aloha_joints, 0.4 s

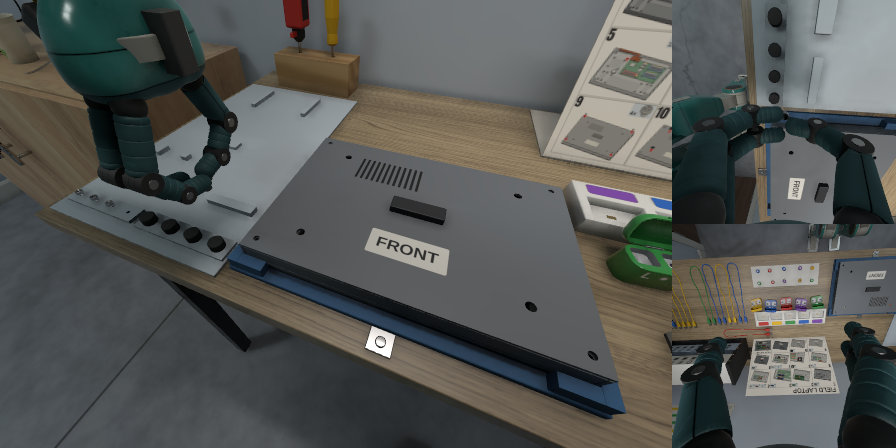R joints 150 92 -101 89 -61 115 119, 398 -388 484, 0 0 -100, 0 100 0, 126, tips 0 -75 146, 12 74 147, -12 74 147. L joints 68 75 -67 138 -104 83 79, 305 222 79, -3 1 -100, 100 -1 -4, 0, tips 0 10 129, 12 -9 131, -12 -6 130. Torso joints 453. Base. Head 22 49. Camera 179 29 236, 61 24 -75, 37 -93 0
[1.191, 1.305, -1.166, 2.415, -1.818, 1.442, 1.385, 0.00, 0.000, 0.010, 0.129, 0.012, -0.009, 0.131, -0.012, -0.006, 0.130, 2.612, 1.609, -1.764, 1.557, -1.065, 2.009, 2.083, 1.00, 0.000, -0.075, 0.146, 0.012, 0.074, 0.147, -0.012, 0.074, 0.147, 0.453, 0.000, 0.000, 0.000, 0.379, 0.851]

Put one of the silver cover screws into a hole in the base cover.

[1.209, 1.068, -1.214, 2.390, -1.913, 1.531, 1.568, 0.00, 0.000, 0.009, 0.128, 0.012, -0.006, 0.129, -0.012, -0.007, 0.129, 2.612, 1.609, -1.764, 1.557, -1.064, 2.009, 2.085, 1.00, 0.000, -0.075, 0.146, 0.012, 0.074, 0.147, -0.012, 0.074, 0.147, 0.454, 0.000, 0.000, 0.000, 0.379, 0.851]
